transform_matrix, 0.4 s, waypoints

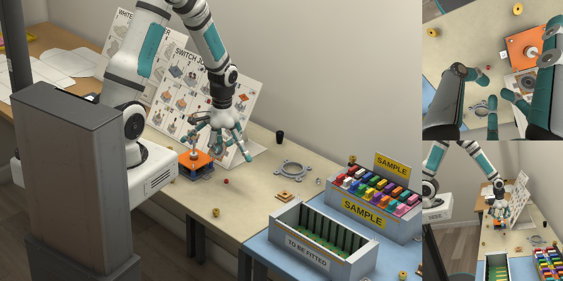R 484 -14 924, -1 0 -100, 99 14 -1, 29, tips 0 -22 133, 113 -37 129, 13 18 133, -13 18 133, -111 -36 131. Base. Camera -980 -1042 2034, 69 50 -52, 59 -81 0
matrix: -0.135 0.991 -0.006 0.484 0.991 0.136 0.004 -0.014 0.005 -0.005 -1.000 0.924; gripper: 0.029; thumb: 0.000 -0.022 0.133; index: 0.113 -0.037 0.129; middle: 0.013 0.018 0.133; ring: -0.013 0.018 0.133; little: -0.111 -0.036 0.131
base: 0.000 0.000 0.000

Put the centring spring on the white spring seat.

matrix: 0.568 0.823 0.001 0.513 0.823 -0.568 -0.006 -0.094 -0.004 0.004 -1.000 0.903; little: -0.113 -0.037 0.129
